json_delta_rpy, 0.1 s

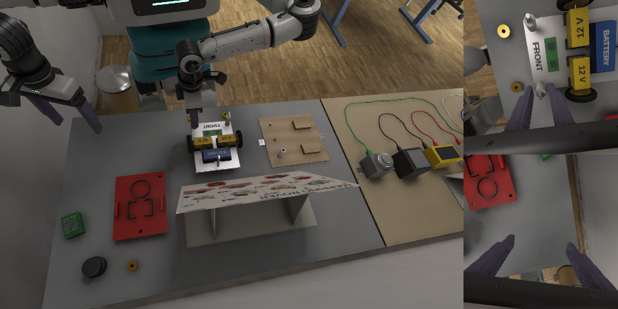R 340 -330 183, 0 0 -100, -54 -84 0, 102. L 351 -9 86, 0 0 -100, 98 -19 0, 29. Base. Camera 813 -123 736, -40 25 -88, 37 93 10

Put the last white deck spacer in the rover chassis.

{"left": {"position": {"x": 1.0, "y": 4.4, "z": 16.1}, "rotation": {"roll": 0.0, "pitch": 0.0, "yaw": 0.7}}}
